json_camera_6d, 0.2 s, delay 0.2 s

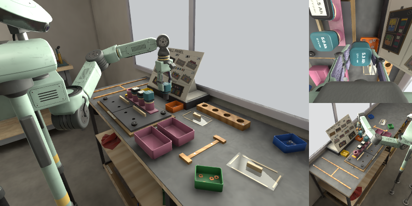R 62 -97 1055, 8 91 42, 83 -29 48, 51. Base. Camera 514, -7 -91 -42
{"arm": {"position": [0.062, -0.097, 1.055], "rotation": [-0.555, -0.307, 0.773, 0.828, -0.290, 0.479], "gripper": 0.051}, "base": [0.000, 0.000, 0.000]}

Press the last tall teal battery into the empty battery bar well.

{"arm": {"position": [0.063, -0.098, 1.054], "rotation": [-0.555, -0.308, 0.773, 0.828, -0.290, 0.479], "gripper": 0.042}, "base": [-0.001, 0.008, 0.000]}
